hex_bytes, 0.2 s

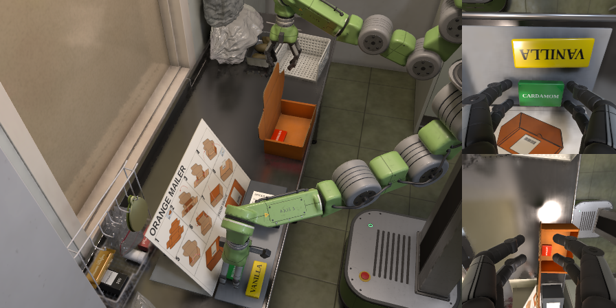R 131 978 1278, -3 99 -10, 95 0 -31, 45, tips 18 -30 147, 18 31 146, -18 31 147, -18 -30 146. L -47 1173 597, -8 100 2, -30 0 -95, 88, tips 18 52 146, 18 -52 147, -18 -52 147, -18 52 147. Base. Camera 1998, -4 75 66, 100 5 0

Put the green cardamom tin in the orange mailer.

800800800800800800A628008008008008008008008008008008008008008008008008008006028007A480080083480180083A8018007BB800800800800
